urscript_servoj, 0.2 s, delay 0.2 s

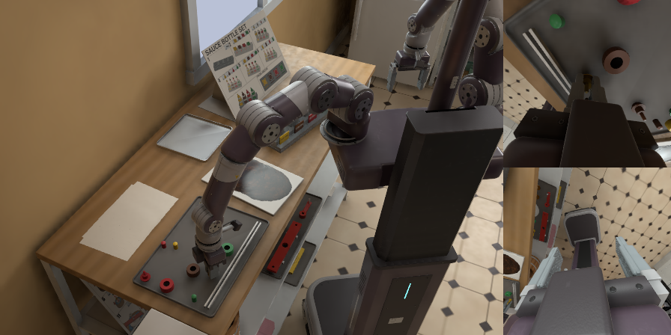R joints -18 11 14 126 0 29 18, 334 -100 262, 0 0 -100, 0 -100 0, 94. L joints 119 59 29 64 0 28 -8, -162 584 27, 0 0 -100, 93 37 0, 15. Torso joints 878. Base. Camera -969 575 1165, 73 -9 -68, -12 -99 0
servoj([-0.3076, 0.1876, 0.2499, 2.2062, 0.0000, 0.4989, 0.3076]) # right
rq_move(0) # right
servoj([2.0836, 1.0253, 0.5124, 1.1191, 0.0003, 0.4829, -0.1335]) # left
rq_move(215) # left
set_torso([0.878])
set_base([0.000, 0.000, 0.0000])

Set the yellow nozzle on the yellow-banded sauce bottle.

servoj([-0.3067, 0.1883, 0.2499, 2.2055, 0.0004, 0.4990, 0.3063]) # right
servoj([2.0695, 0.9486, 0.5365, 1.1836, 0.0007, 0.4700, -0.1188]) # left
rq_move(254) # left
set_base([0.000, 0.000, 0.0003])
